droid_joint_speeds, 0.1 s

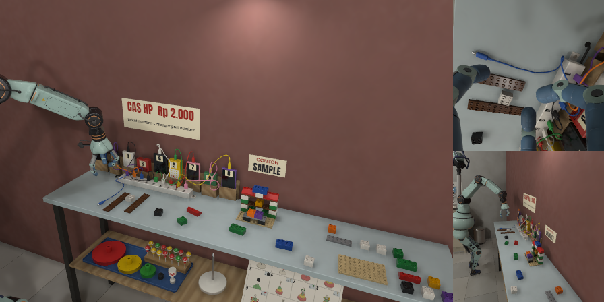R joints 53 37 80 16 54 -39, 387 -466 153, 17 -1 -99, 91 -38 16, 48, tips 0 -59 147, 16 9 133, -16 9 132. Torso joints 282. Base. Camera -873 -1182 829, 91 12 -39, 14 -99 4

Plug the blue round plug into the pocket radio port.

[-0.02, 0.55, -0.77, -0.57, 1.00, 0.56, 0.65, 0.000, -0.001, 0.010, -0.045, -0.025, -0.025, 0.040, -0.025, -0.025, 0.000, 0.000, 0.000, 0.00]
